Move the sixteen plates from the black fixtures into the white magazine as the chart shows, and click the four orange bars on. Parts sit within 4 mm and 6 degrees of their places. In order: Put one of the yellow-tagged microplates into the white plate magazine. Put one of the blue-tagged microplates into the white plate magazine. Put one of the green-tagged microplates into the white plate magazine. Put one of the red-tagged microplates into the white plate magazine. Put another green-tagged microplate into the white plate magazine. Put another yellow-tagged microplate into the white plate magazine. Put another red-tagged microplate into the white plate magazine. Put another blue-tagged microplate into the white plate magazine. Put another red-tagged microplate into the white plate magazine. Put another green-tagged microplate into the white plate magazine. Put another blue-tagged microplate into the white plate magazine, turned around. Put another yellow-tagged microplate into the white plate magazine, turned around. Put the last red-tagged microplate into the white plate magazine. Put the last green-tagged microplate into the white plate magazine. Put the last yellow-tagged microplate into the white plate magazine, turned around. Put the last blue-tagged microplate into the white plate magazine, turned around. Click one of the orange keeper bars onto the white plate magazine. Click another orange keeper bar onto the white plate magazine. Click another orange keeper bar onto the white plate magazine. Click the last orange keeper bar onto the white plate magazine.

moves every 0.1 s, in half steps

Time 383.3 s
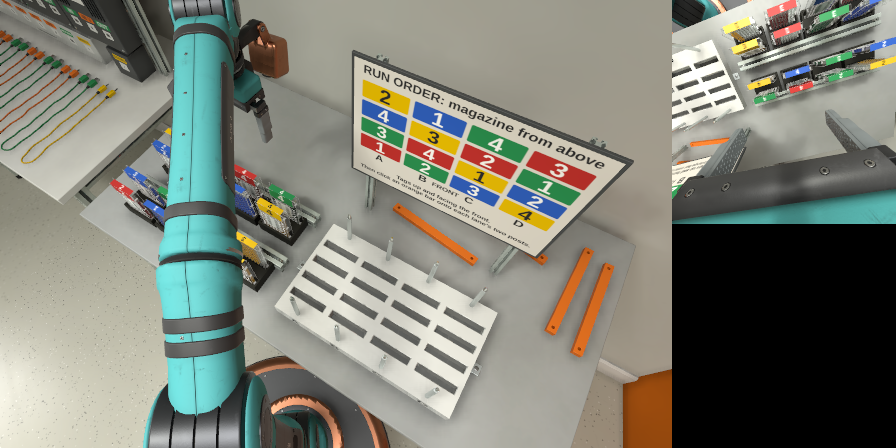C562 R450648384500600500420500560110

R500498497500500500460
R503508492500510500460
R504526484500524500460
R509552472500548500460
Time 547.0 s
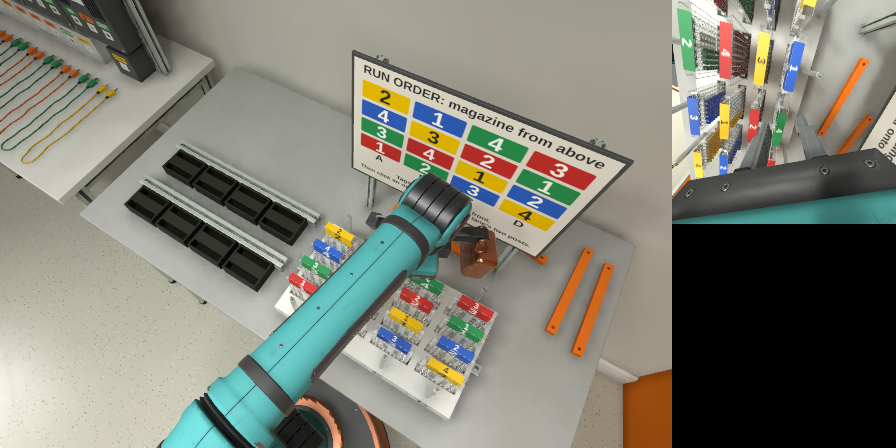C562 R532684324504600506512494599037

R643504457506458492500
R643508460507458493500
R639512464509460494500
R632516468509460494500
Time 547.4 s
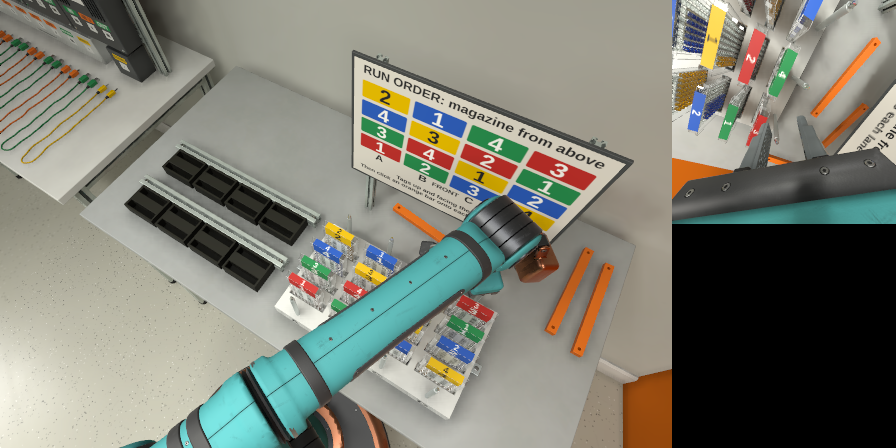C562 R557685317505599511486489598037

R625524475510462496500
R625532481511462497500
R626542488513460499500
R626548494514458500500
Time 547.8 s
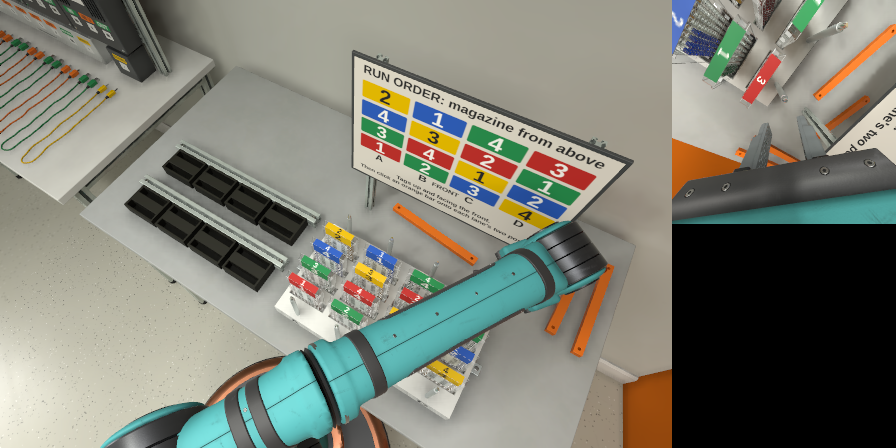C562 R577689314503598518465484592037

R623552499510458501500
R612552505507462501500
R605552512499464501500
R600554522490464499500
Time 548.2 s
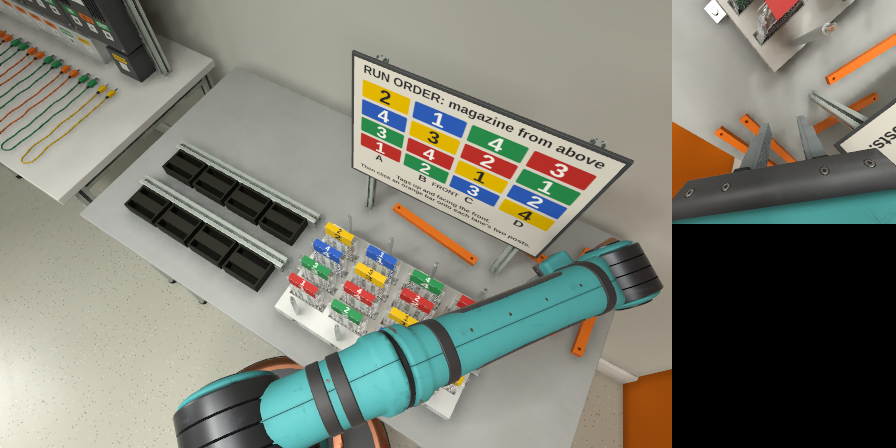C562 R596698314497597523446479582037

R603558530483462497500
R607566538477460494500
R606572542475460491500
R599576540476464490500
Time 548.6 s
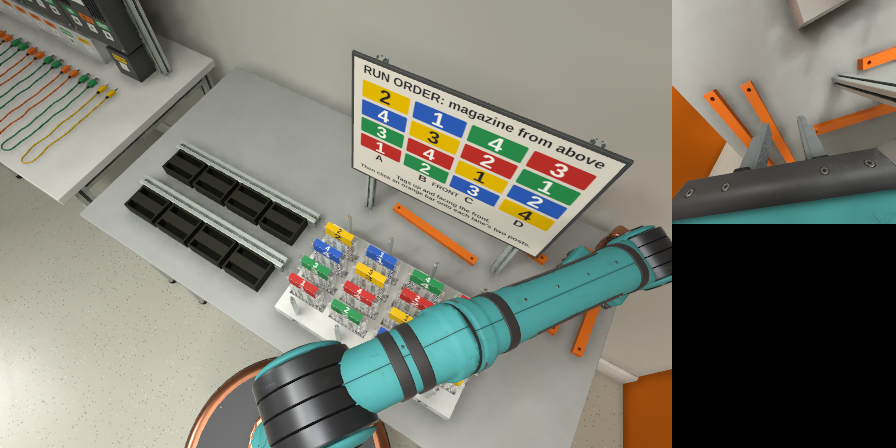C562 R613708319495599511430489570037

R579572534479470490500
R554560523486480491500
R531540514492488494500
hold
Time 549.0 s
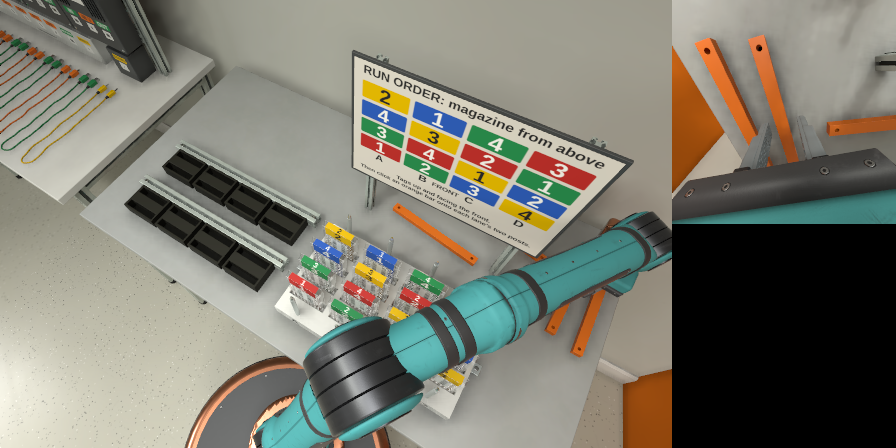C562 R624719324498600501420498560037

R504506501
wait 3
R497498500
hold
hold
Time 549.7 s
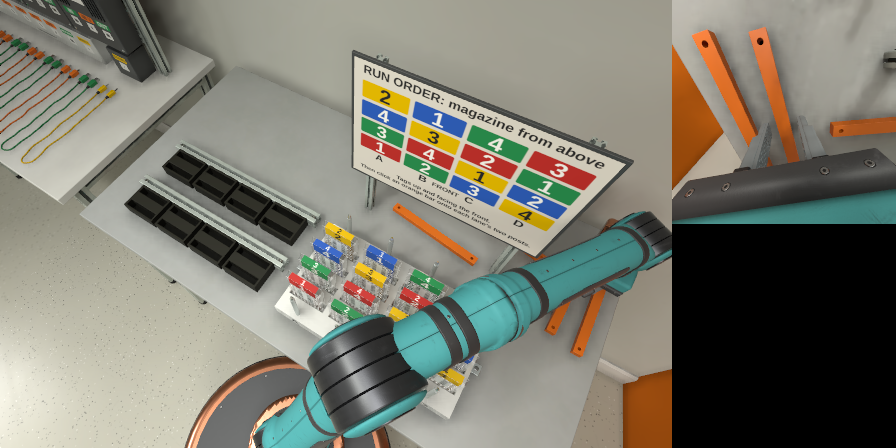C562 R624720324499600501420499560037

R496496501
hold
hold
R497498500
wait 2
R500512500499498499500
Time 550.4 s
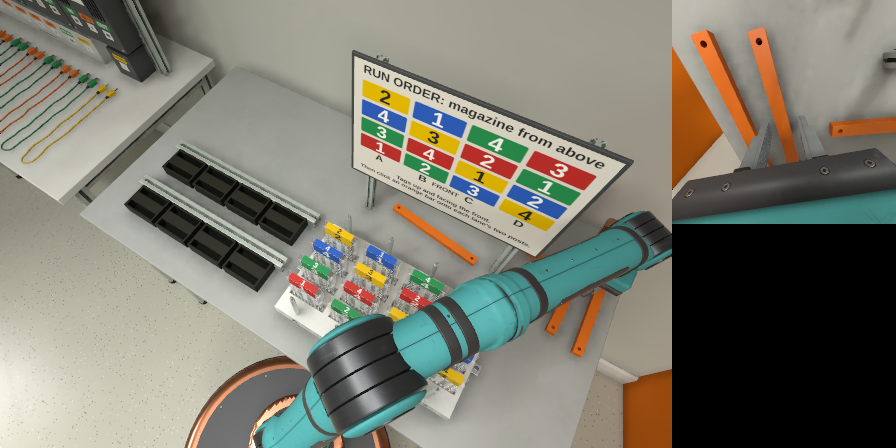C562 R624720325499600501420499560037

R504526501
R504536501
R501536501
R499522501
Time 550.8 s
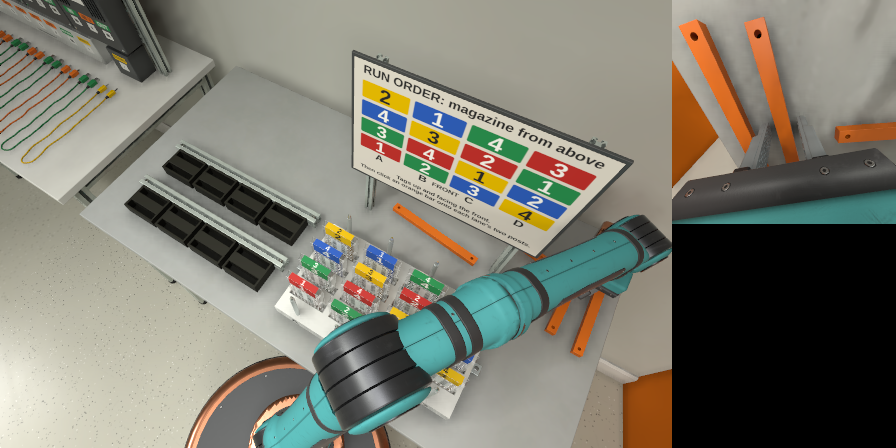C562 R625725325499600500419499559037

R497510500
hold
hold
R497498500500500500464
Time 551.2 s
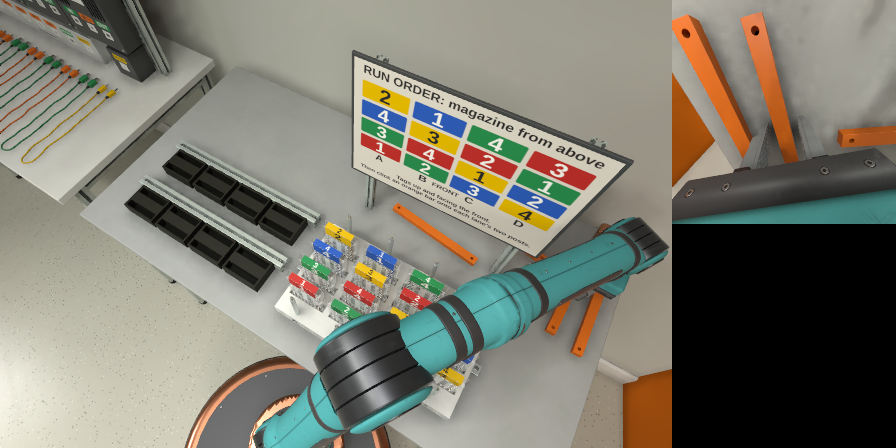C562 R625727325499600500419500559037

hold
hold
hold
R497494500
R494476497
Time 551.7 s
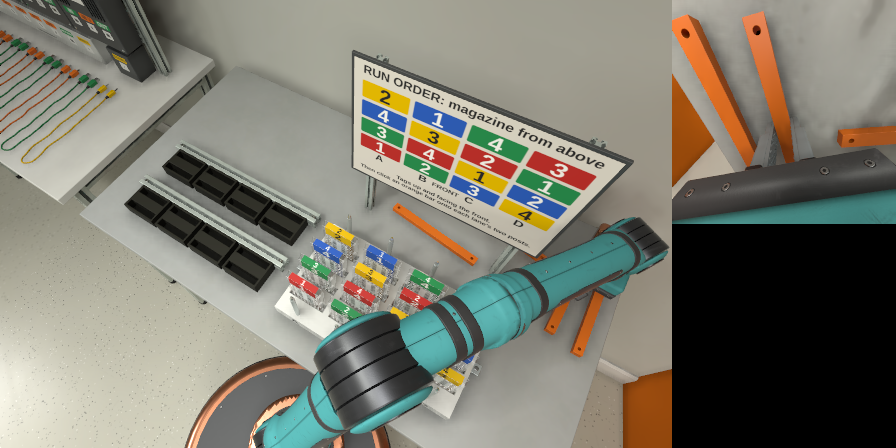C562 R625727325499600500419499559019

R487454493
R468426481501500501500
R444410468503502503500
R421406454506504506500
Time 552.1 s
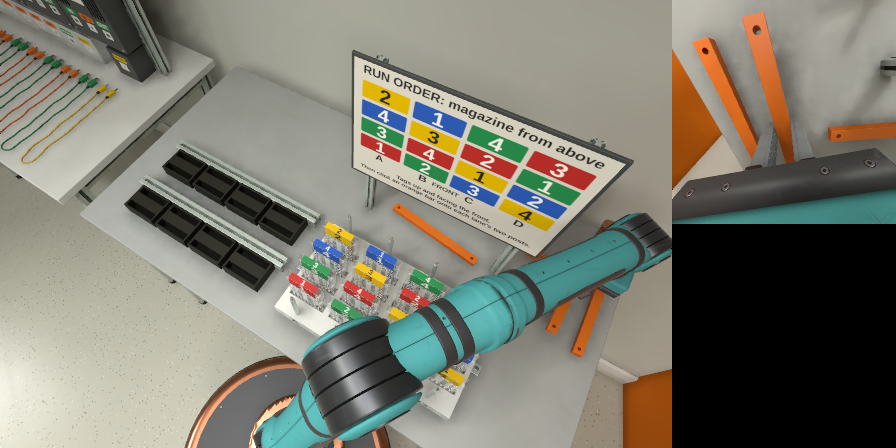C562 R621718323499600500419499559019

R404408446507506507500
R397418441507506507500
R394424441507504507500
R393428440506504506500
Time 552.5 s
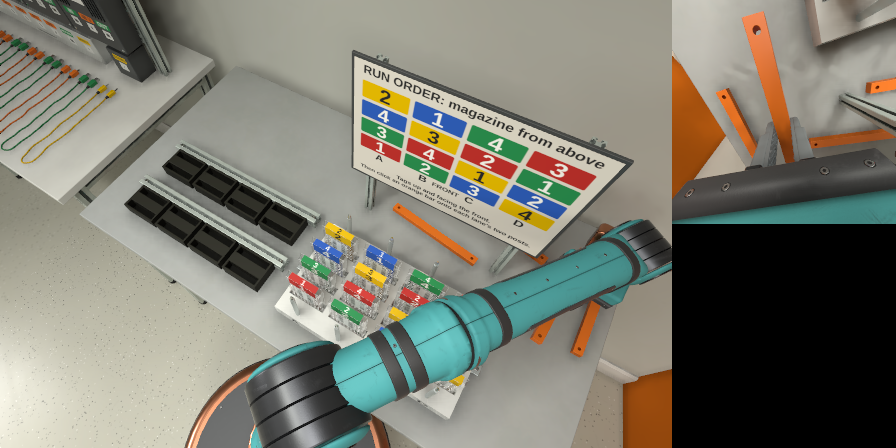C562 R606705314496600504421494561019

R390430440506504506500
R387432440506504506500
R387434443
R390438448
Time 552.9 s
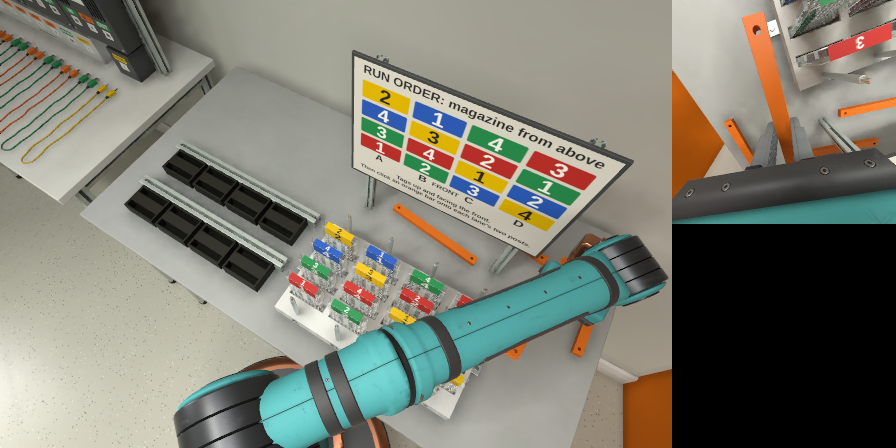C562 R589694305493599508423490563019

R394442453500498500500
R391446455497494497500
R384448457494490494500
R377454458490488493500
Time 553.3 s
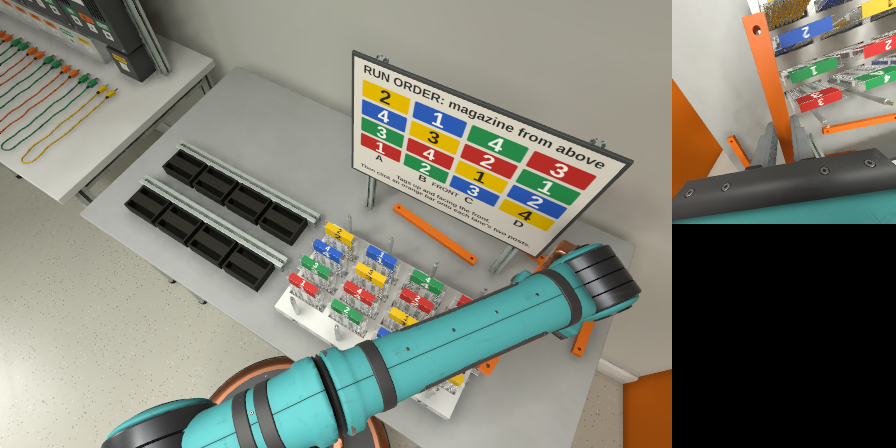C562 R572686298494600507421491561019

R377464461489486491500
R391488467489488491500
R415512474492490491500
R445528484496492496500
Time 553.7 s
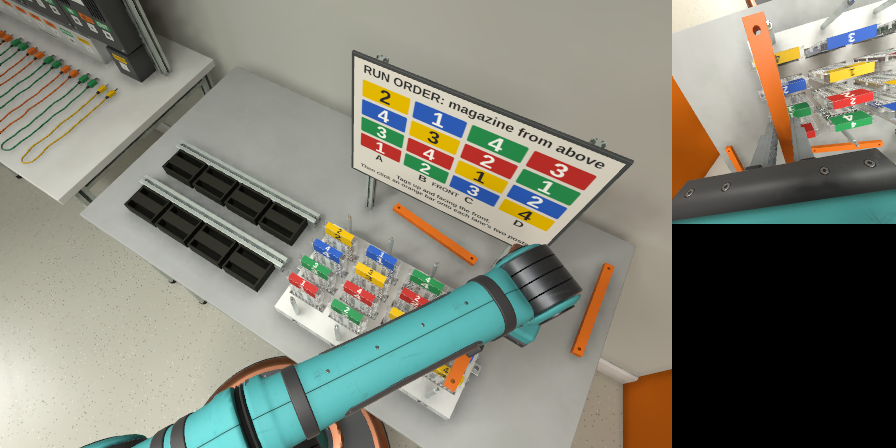C562 R554683293499600501417498556019

R472534491
R487526496
R496514499500500500500
R497504497
